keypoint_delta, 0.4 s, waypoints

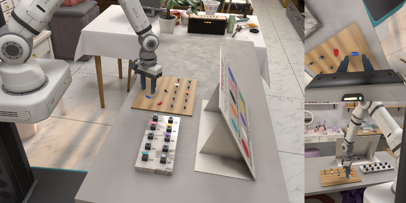R -8 648 1027, 0 100 -1, -80 0 60, 41. Base. Camera 699, 1 57 82, 100 -1 0

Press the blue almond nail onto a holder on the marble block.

R500504500501501500501501500 B500500500
